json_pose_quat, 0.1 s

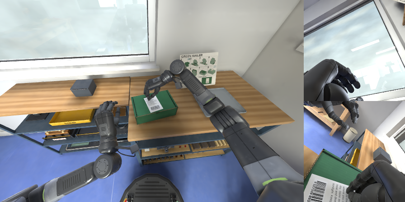R 539 13 98, -3 20 -98, -11 97 21, 0, tips 15 46 122, 22 52 126, 4 49 125, -13 51 122, -27 53 110. L 416 163 163, 96 -3 -28, -27 -32 -91, 16, tips 15 -32 125, 22 -63 125, 4 -63 125, -12 -63 121, -27 -65 109. Base. Head 0 42. Camera 124 0 519, 68 0 -74, 0 -100 0
{"right": {"position": [0.539, 0.013, 0.098], "rotation": [0.007, 0.057, -0.993, -0.104], "gripper": 0.000, "thumb": [0.015, 0.046, 0.122], "index": [0.022, 0.052, 0.126], "middle": [0.004, 0.049, 0.125], "ring": [-0.013, 0.051, 0.122], "little": [-0.027, 0.053, 0.110]}, "left": {"position": [0.416, 0.163, 0.163], "rotation": [0.341, -0.645, 0.472, -0.495], "gripper": 0.016, "thumb": [0.015, -0.032, 0.125], "index": [0.022, -0.063, 0.125], "middle": [0.004, -0.063, 0.125], "ring": [-0.012, -0.063, 0.121], "little": [-0.027, -0.065, 0.109]}, "base": [0.000, 0.000, 0.000], "head": [0.002, 0.727]}

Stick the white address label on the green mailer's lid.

{"right": {"position": [0.534, 0.024, 0.089], "rotation": [0.006, 0.056, -0.993, -0.104], "thumb": [0.017, 0.057, 0.118], "index": [0.021, 0.042, 0.122], "middle": [0.004, 0.046, 0.123], "ring": [-0.013, 0.051, 0.121]}, "left": {"position": [0.416, 0.164, 0.163], "index": [0.022, -0.062, 0.125], "ring": [-0.012, -0.062, 0.121], "little": [-0.027, -0.064, 0.109]}}
